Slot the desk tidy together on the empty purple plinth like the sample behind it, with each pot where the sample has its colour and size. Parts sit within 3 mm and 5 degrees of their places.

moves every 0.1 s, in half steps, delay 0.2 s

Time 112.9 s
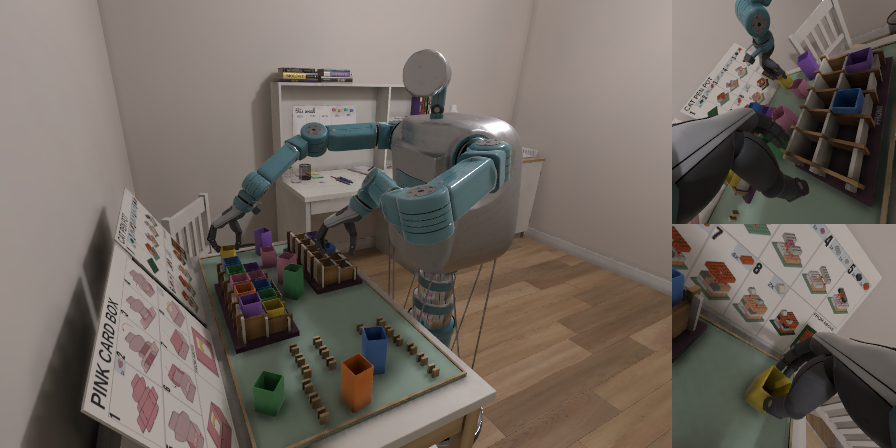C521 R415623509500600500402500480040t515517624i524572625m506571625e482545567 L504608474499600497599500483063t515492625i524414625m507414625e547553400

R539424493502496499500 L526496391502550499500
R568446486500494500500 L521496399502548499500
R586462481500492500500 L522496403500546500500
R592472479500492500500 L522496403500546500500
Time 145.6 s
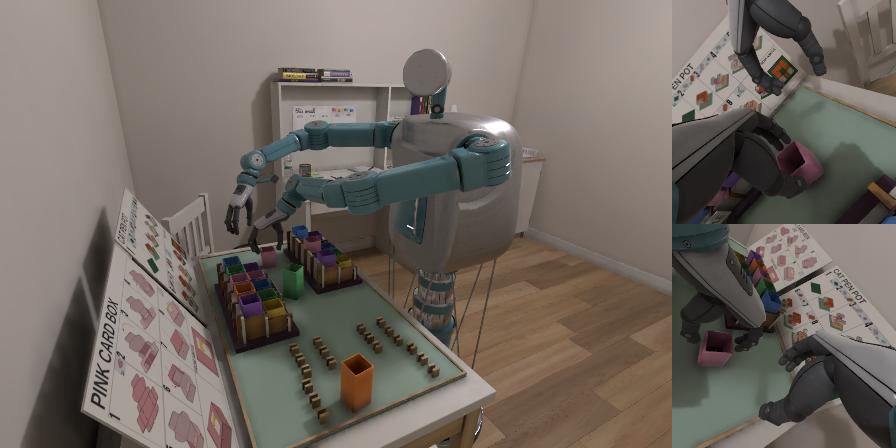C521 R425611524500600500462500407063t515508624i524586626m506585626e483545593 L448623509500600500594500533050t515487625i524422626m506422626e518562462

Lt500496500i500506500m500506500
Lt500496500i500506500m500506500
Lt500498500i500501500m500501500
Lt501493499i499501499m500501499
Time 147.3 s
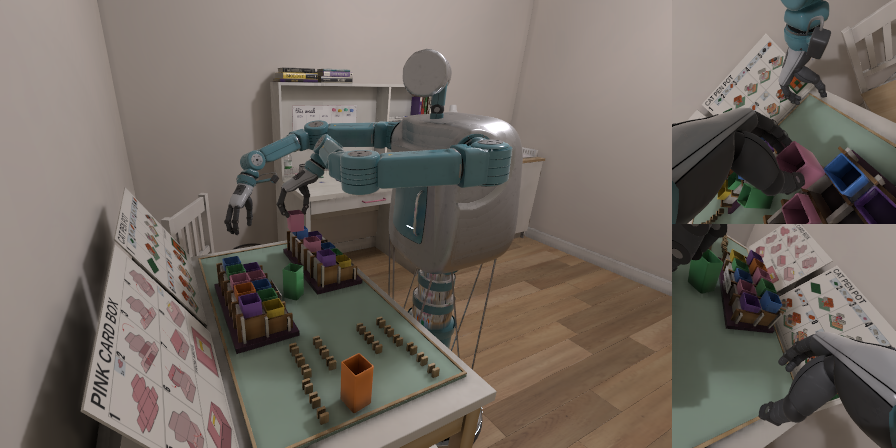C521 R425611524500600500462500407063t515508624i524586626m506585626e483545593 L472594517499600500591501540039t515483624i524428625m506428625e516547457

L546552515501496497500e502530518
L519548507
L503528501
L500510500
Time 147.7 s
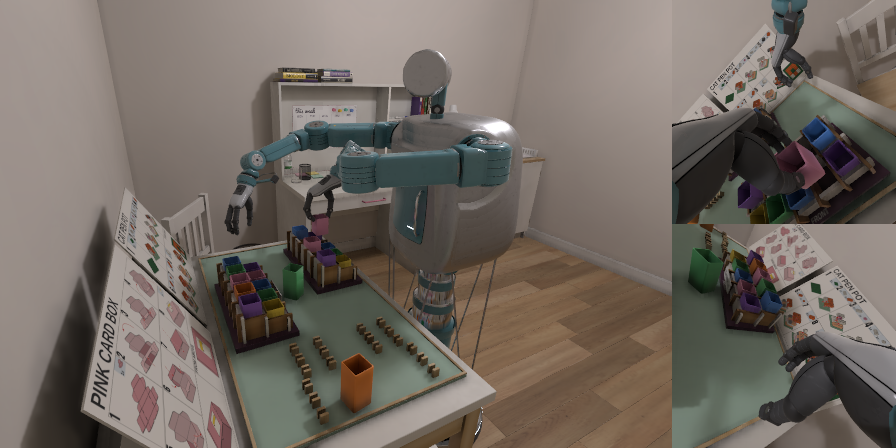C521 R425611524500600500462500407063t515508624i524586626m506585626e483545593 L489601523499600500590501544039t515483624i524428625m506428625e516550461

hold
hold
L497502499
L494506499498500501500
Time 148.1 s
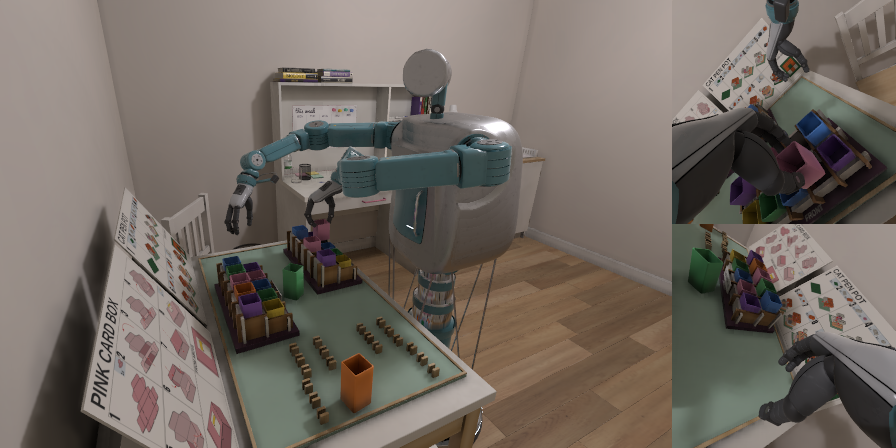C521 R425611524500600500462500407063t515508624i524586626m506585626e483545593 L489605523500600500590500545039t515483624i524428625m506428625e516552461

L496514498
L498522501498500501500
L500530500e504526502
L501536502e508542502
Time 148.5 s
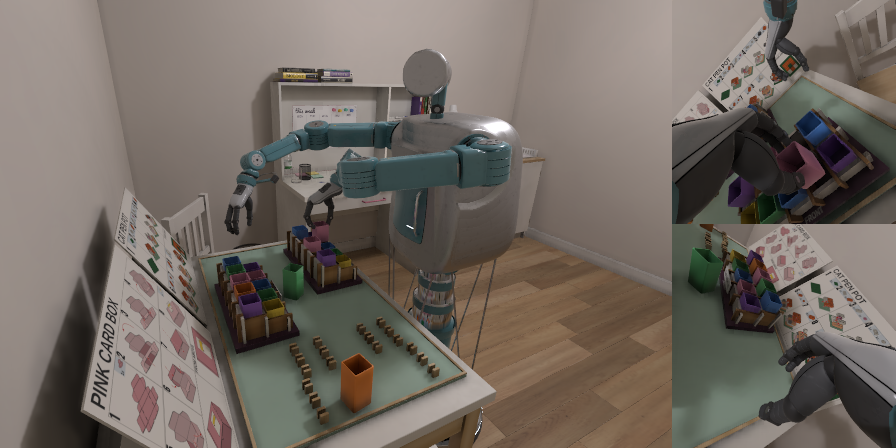C521 R425611524500600500462500407063t515508624i524586626m506585626e483545593 L489607523500600499589501545039t515483624i524428625m506428625e516552461

L500538500e510550501
L500538500e512548499
L500534500e512542499
L500526500e510530501
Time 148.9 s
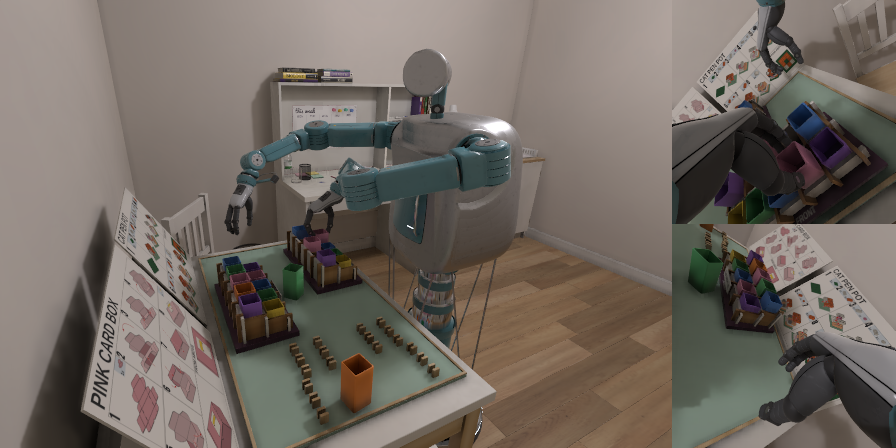C521 R425611524500600500462500407063t515508624i524586626m506585626e483545593 L489614523500600499589501545039t515483624i524428625m506428625e518560462

L500516500e504516499
hold
hold
hold
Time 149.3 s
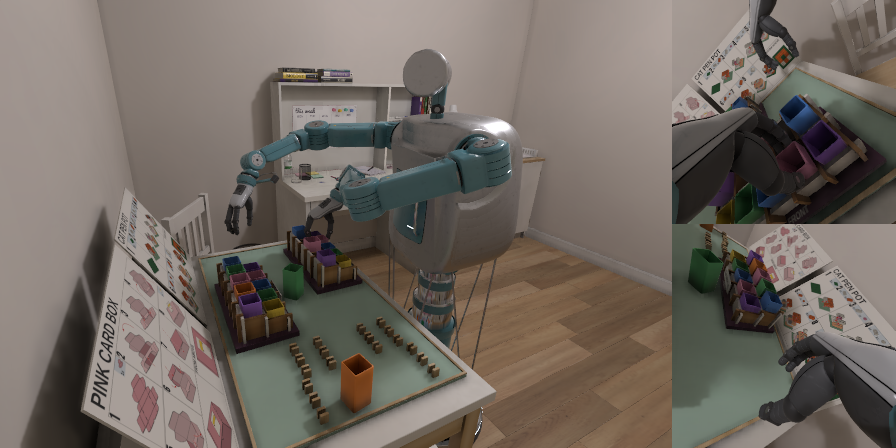C521 R425611524500600500462500407063t515508624i524586626m506585626e483545593 L489619523499600499589501545039t515483624i524428625m506428625e520566462

L500500500t500495500i500502500m500502500
L500498500t500499500i500501500m500501500
Lt500501500i500499500m500499500
R502500496 L500496500t500501500i500498500m500498500
R513498484 L500484500t500502500i500497500m500497500
R528496467 L501466497t500503500i500497500m500497500
R549494441 L504446481t500508500i500491500m500490500
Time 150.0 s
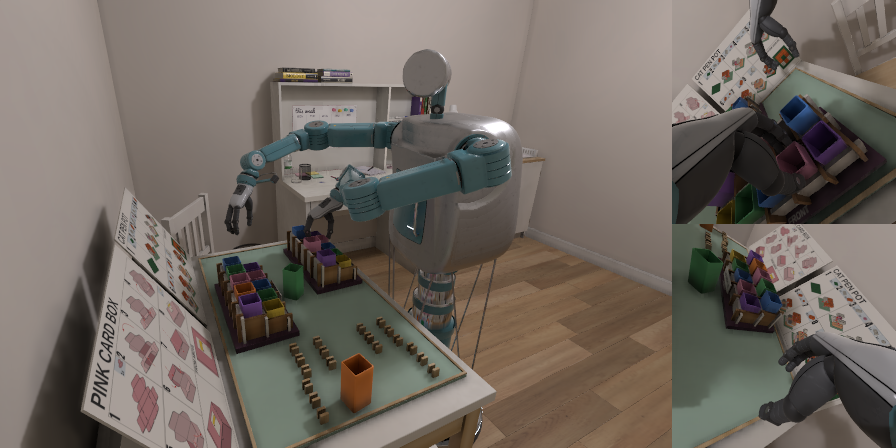C521 R425611524500600500462500407063t515508624i524586626m506585626e483545593 L489619523499600499590501545043t515485624i524427625m507427626e519566462

R568492418 L507432457500498500500i500489500m500489500e491464458
R580490403e493458461 L511438420t500504500e493446425
R585490400e495454446 L517456390500496500500e500426392
R586490399e497456435 L522474372e512410378
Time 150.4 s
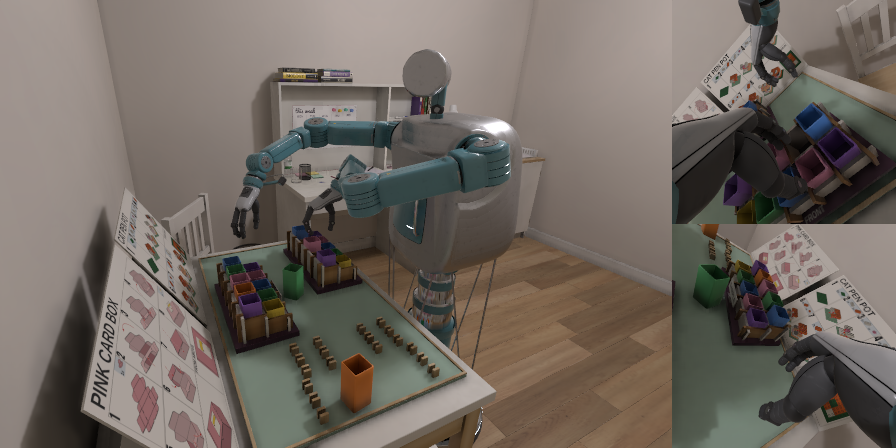C521 R434610512500600500462500407063t515508624i524586626m506585626e483541590 L489608519499600499589501545058t515491624i524418626m507418626e518561457

R587490396e500462425 L523486366499496498500e528416377
R587492396e503468418 L522494365501494497500e548448378
R585494397 L523500366501494497500e563476378
R583500401e508504422 L523504366499496498500e578488380
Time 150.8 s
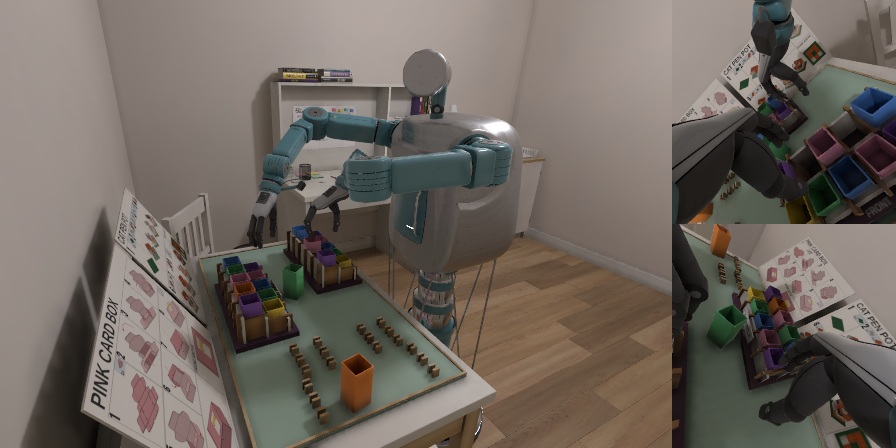C521 R452608491500600500462500407063t515508624i524586626m506585626e482532577 L493601494499600499588502547063t515492624i524414626m507414626e521545433

R575508411e508520430 L522504367499496498500e593492384
R554516437 L522504367499496498500e608494392
R532522462 L522506367500496500500e621506404
R513516484 L522506367500496500500e632508416
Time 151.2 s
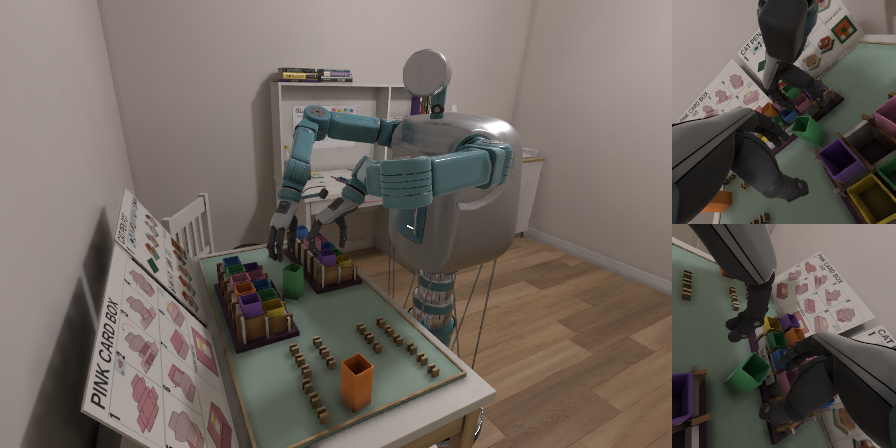C521 R469608470500600501462500407063t515508624i524586626m506585626e483532560 L498602465500600500587500550063t515492624i524414626m507414626e537541408

L522506367500494500500e634504434
L522506367e635500450
L522506365500496500500
R500500500 L522506365500494500500
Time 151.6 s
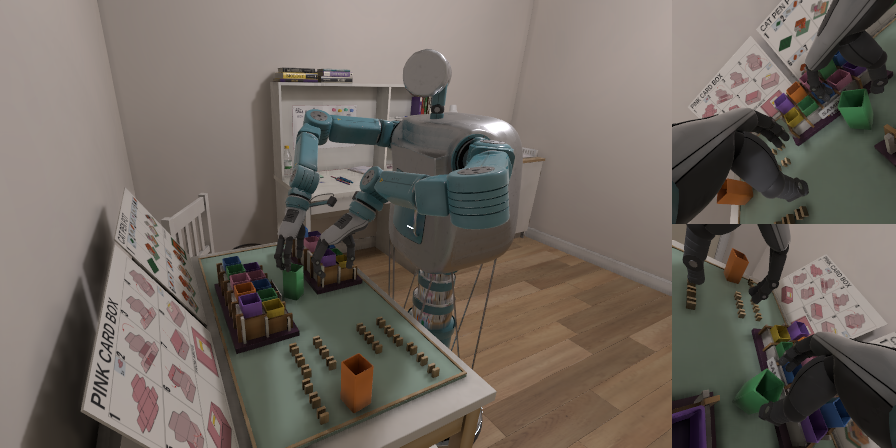C521 R474611465500600500462500407063t515508624i524586626m506585626e484534555 L503603438500600500585500552063t515492624i524414626m507414626e564542390

L523506366
L522508367497496499500
L522512367497496499500
L521516373500496500500
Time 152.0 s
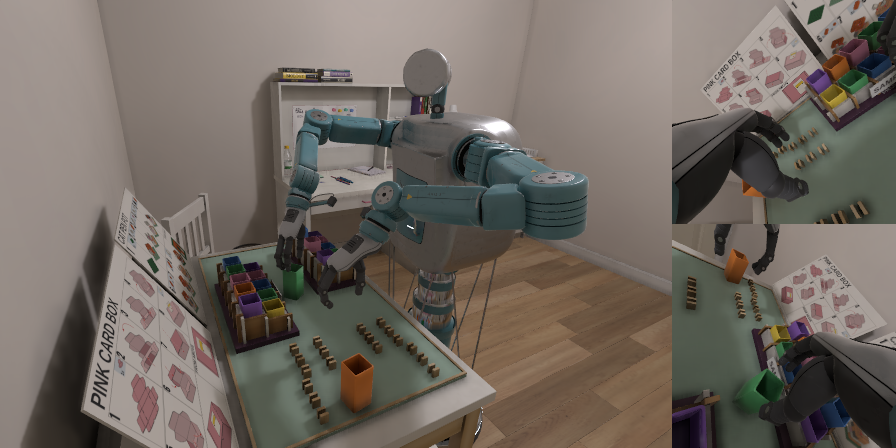C521 R474611465500600500462500407063t515508624i524586626m506585626e485534555 L507604409500600501583500555063t515492624i524414626m507414626e590543385

L520520386500496500500
L515524418500496500500
L508526451
L503518479
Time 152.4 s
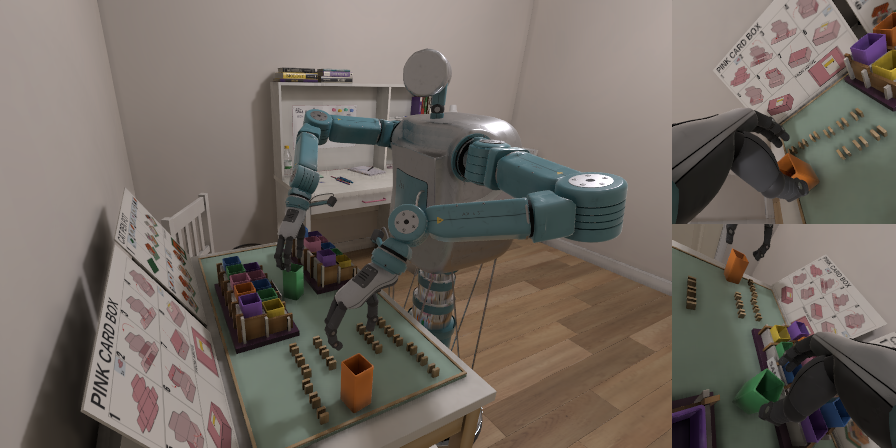C521 R474611465500600500462500407063t515508624i524586626m506585626e484534555 L512607383500600500582500557063t515492624i524414626m507414626e603544385

hold
L500500500
hold
hold
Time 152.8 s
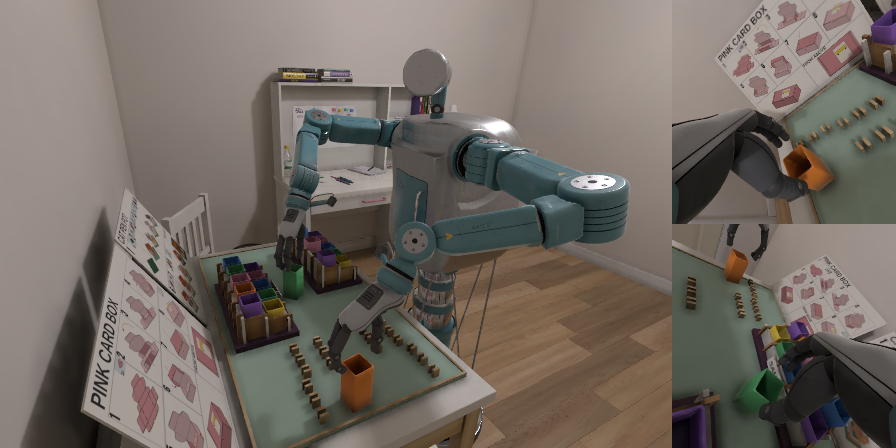C521 R474611465500600500462500407063t515508624i524586626m506585626e484534555 L513611376500600500581500558063t515492624i524414626m507414626e604544386

R500514500t500506500i500497500m500495500
R502528499
R502530499t500506500i500497500m500494500
R500520500t500504500i500496500m500494500e498522504
R500510500t500504500i500496500m500494500
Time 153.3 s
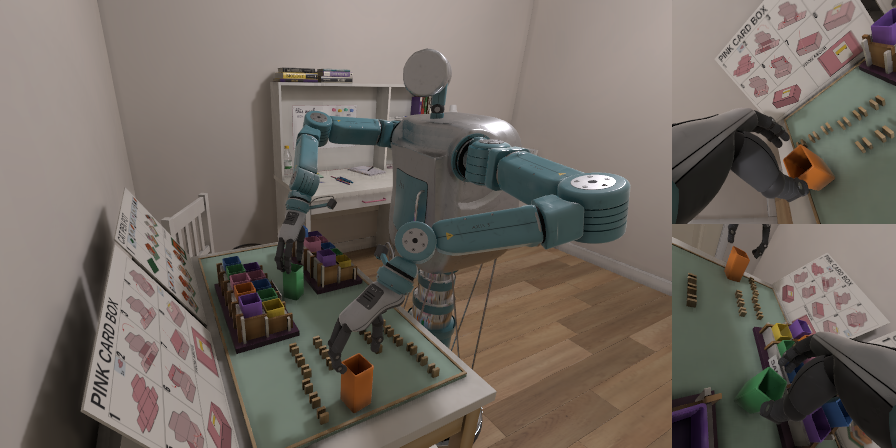C521 R474614465500600500462500407056t515512624i524584626m506582626e484536554 L513611376500600500581500558063t515492624i524414626m507414626e604544386

Rt500504500i500496500m500494500
Rt500504500i500494500m500494500
Rt500504500m500494500
Rt500499500i500494500m500499500
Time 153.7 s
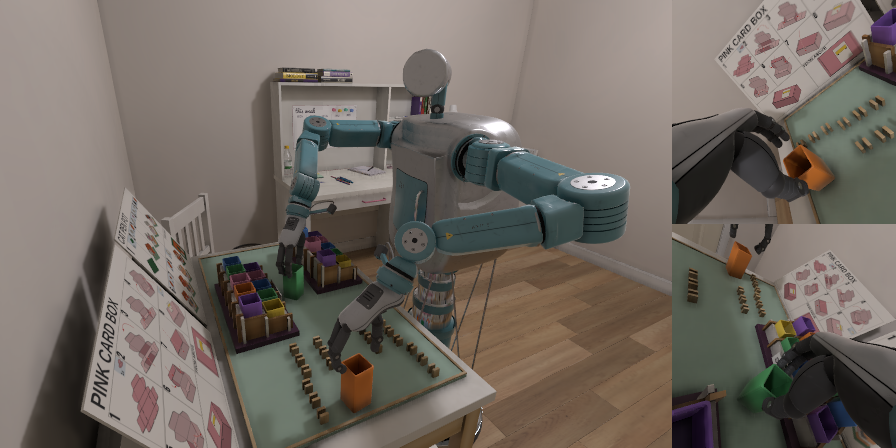C521 R474616465500600500462500407045t516517624i524579626m506575626e484539554 L513611376500600500581500558063t515492624i524414626m507414626e604544386

Ri500493500m500500499
Ri500493500
R500498500t500504499i500498499m500497499
R500480500t500510499i500498499m500495499e498496511
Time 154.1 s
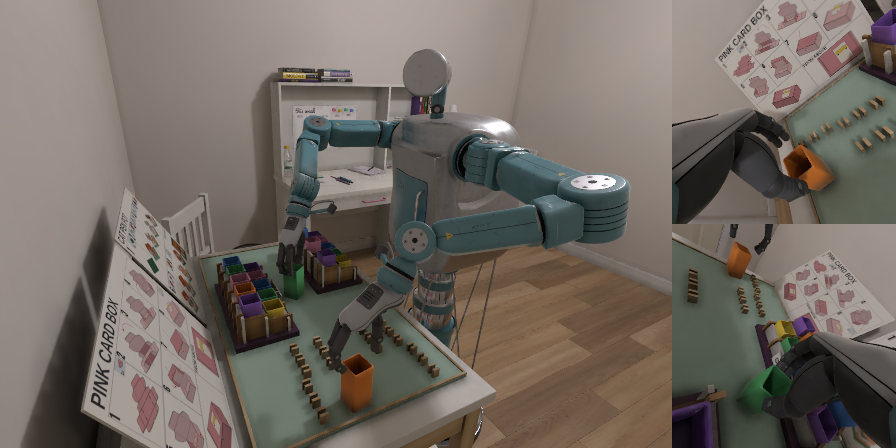C521 R474616465500600500462500407042t515516625i524572626m506573626e484539554 L513611376500600500581500558063t515492624i524414626m507414626e604544386

R500456500t501512499i499498499m500495499
R500424507500502500500t501510499i499496499
R502404521500508500500m500495499
R505410557500522500500
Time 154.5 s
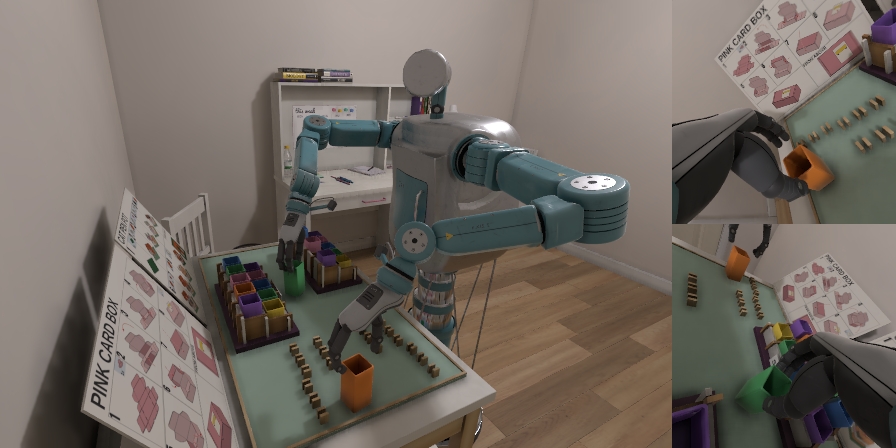C521 R474612465500600500462500407039t515517624i524572626m507571625e484537556 L513611376500600500581500558063t515492624i524414626m507414626e604544386

R509430595500538500500e500432587
R510448619499548498500e503444597
R510458626499550498500e511454599
R511466628502552499500
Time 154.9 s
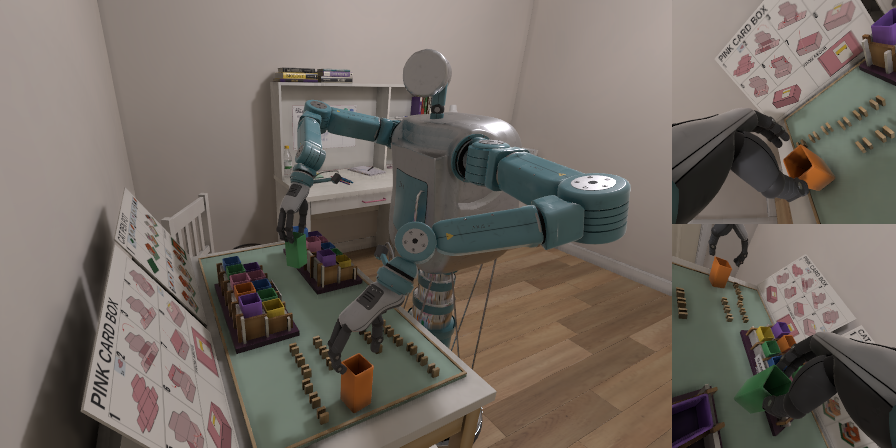C521 R475594476500600500449500414039t516517625i524572625m507571626e484525568 L513611376500600500581500558063t515492624i524414626m507414626e604544386

R511474628502552499500
R511494620502548499500
R508516605502540499500e516506567
R505536564502526499500e505514533
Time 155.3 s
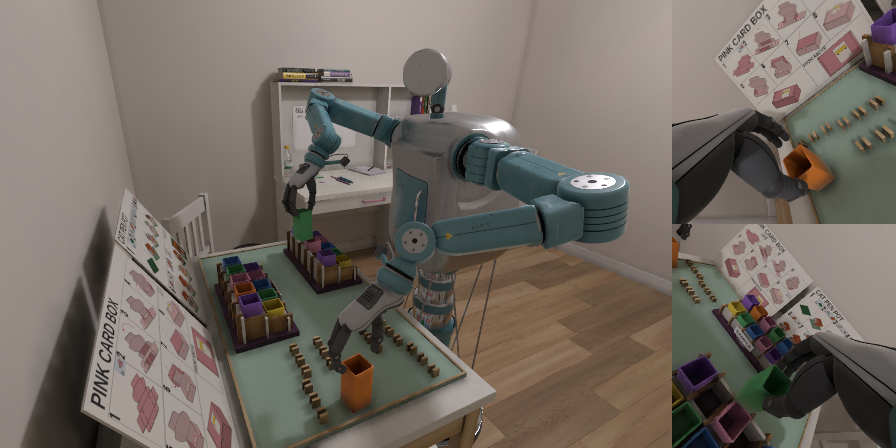C521 R477587503500600499421499439039t516517625i524572625m507571626e486517589 L513611376500600500581500558063t515492624i524414626m507414626e604544386

R501544523
R501532502
R500514500
hold
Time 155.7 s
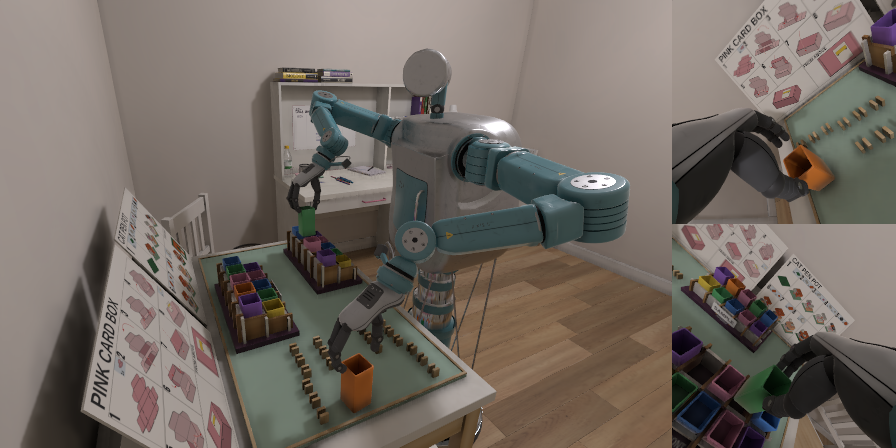C521 R478592517500600499411499455039t516517625i524572625m507571626e488520598 L513611376500600500581500558063t515492624i524414626m507414626e604544386

hold
hold
R499500498507498503500
R498500497512498507500
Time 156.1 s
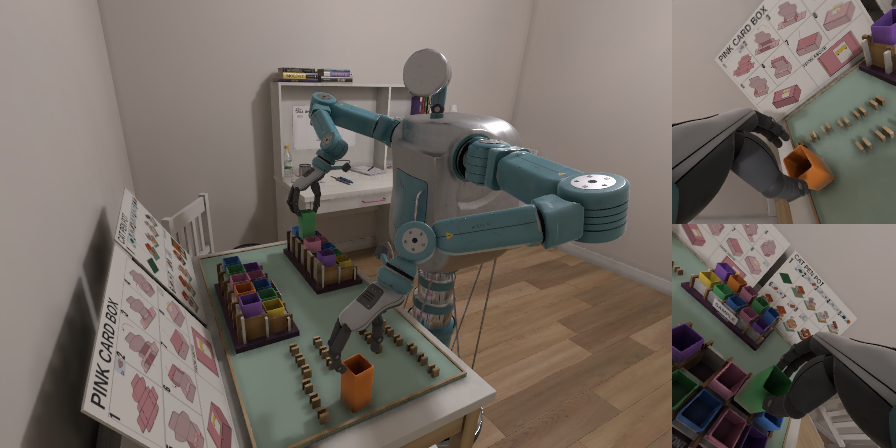C521 R478594517500600500411500455039t516517625i524572625m507571626e487521597 L513611376500600500581500558063t515492624i524414626m507414626e604544386

R498500497
R499502498
R498512501
R500522500
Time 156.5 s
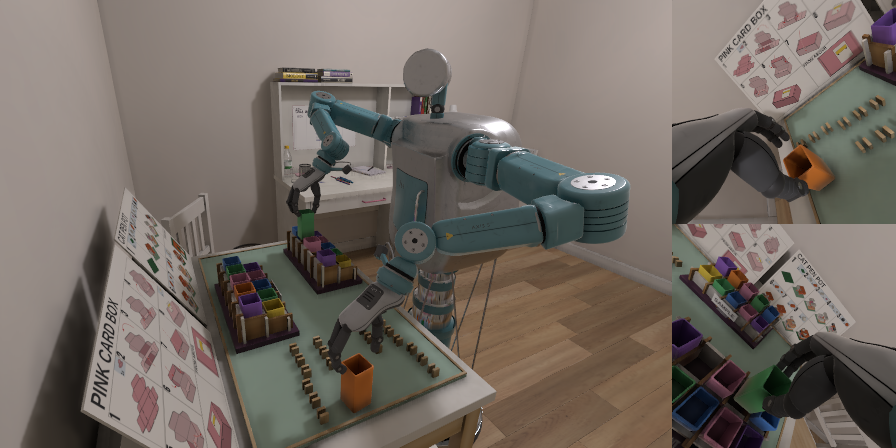C521 R477594517497600505411500454039t516517625i524572625m507571626e487520594 L513611376500600500581500558063t515492624i524414626m507414626e604544386

R500532500
R500540500
R500542500e492520488
R500542500
